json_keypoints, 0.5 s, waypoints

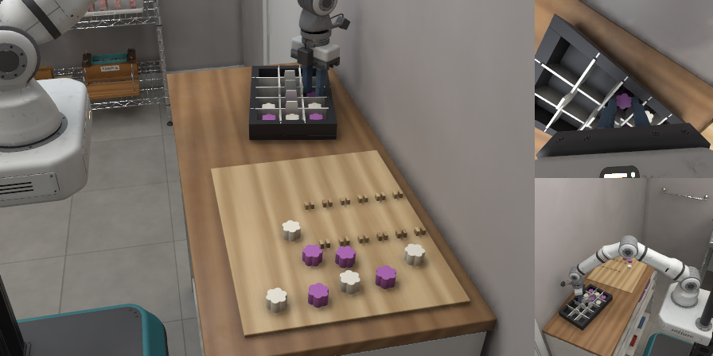R 684 200 50, 0 0 -100, 56 -83 0, 27. Base. Camera 325 -1080 723, 15 80 -57, 98 -19 -1
{"arm": {"points": [684.5, 200.5, 170.4, 671.0, 219.5, 50.4, 697.2, 180.4, 50.4]}, "base": [0.0, 0.0, 0.000]}

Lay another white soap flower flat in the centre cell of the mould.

{"arm": {"points": [677.1, 181.0, 212.9, 663.6, 199.9, 92.8, 690.2, 161.1, 92.9]}, "base": [0.1, 0.0, 0.000]}
